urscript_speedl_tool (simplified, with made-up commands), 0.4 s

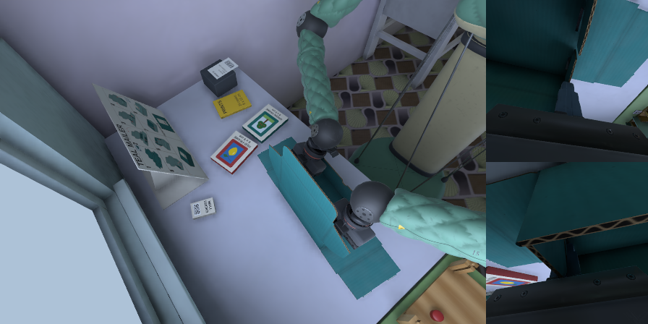R 74 817 385, -44 87 -24, 49 0 -87, 2. L 162 755 170, -23 97 -13, 48 0 -88, 0. Base. Camera 839, -11 87 49, 99 12 0

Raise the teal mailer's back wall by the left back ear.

right: speedl(in_tool([0.004, 0.000, 0.009, 0.00, 0.00, 0.00]), a=5)
right: rq_move(255)
left: speedl(in_tool([0.004, 0.020, -0.018, 0.04, 0.03, -0.01]), a=5)
left: rq_move(255)
set_base([0.000, 0.000, 0.000])
